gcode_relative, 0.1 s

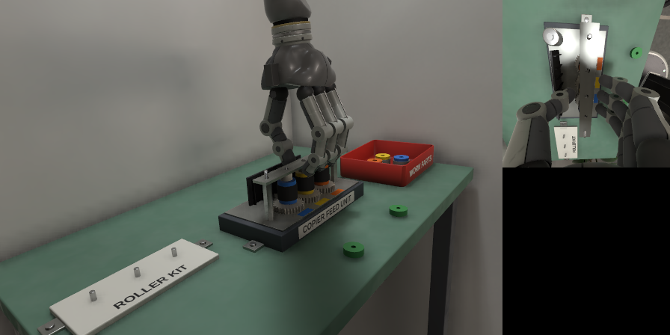R 622 -85 104, -5 -1 -100, -98 -20 5, 40, tips 0 -33 176, 30 31 179, 0 30 178, -30 30 178. Camera 180 319 276, 79 -54 -30, -58 -81 -9

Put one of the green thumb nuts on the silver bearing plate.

G91 G1 X0.0 Y0.0 Z2.9 A0.0 B0.0 C0.0 S40.6
